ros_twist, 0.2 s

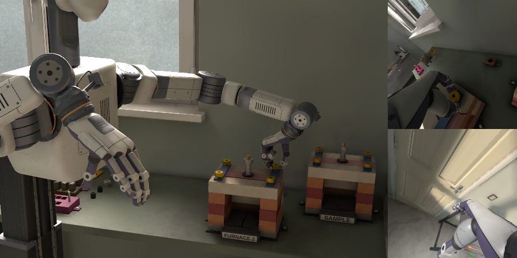R 420 -381 491, 0 0 -100, 100 0 0, 96, tips 15 -12 123, 21 106 124, 4 106 125, -13 107 122, -28 104 102. L 442 578 207, 0 0 -100, 95 -32 0, 29, tips 15 -25 125, 24 -69 125, 6 -69 126, -10 -40 66, -21 -39 60. Base. Camera 929 -1181 896, -39 87 -30, 91 41 0

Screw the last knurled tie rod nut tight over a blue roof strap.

right_twist: {linear: {x: 0.000, y: 0.000, z: 0.000}, angular: {x: 0.00, y: 0.00, z: 0.00}}
right_gripper: {position: 0.096}
right_thumb: {thumb_x: 0.000, thumb_y: 0.000, thumb_z: 0.000}
right_index: {index_x: 0.000, index_y: 0.000, index_z: 0.000}
right_middle: {middle_x: 0.000, middle_y: 0.000, middle_z: 0.000}
right_ring: {ring_x: 0.000, ring_y: 0.000, ring_z: 0.000}
right_little: {little_x: 0.000, little_y: 0.000, little_z: 0.000}
left_twist: {linear: {x: 0.000, y: 0.000, z: 0.000}, angular: {x: 0.00, y: 0.00, z: 0.00}}
left_gripper: {position: 0.020}
left_thumb: {thumb_x: -0.001, thumb_y: -0.025, thumb_z: 0.000}
left_index: {index_x: -0.001, index_y: 0.026, index_z: 0.000}
left_middle: {middle_x: 0.000, middle_y: 0.024, middle_z: 0.000}
left_ring: {ring_x: 0.000, ring_y: 0.000, ring_z: 0.000}
left_little: {little_x: 0.000, little_y: 0.000, little_z: 0.000}
cmd_vel: {linear: {x: 0.000, y: 0.000}, angular: {z: 0.00}}
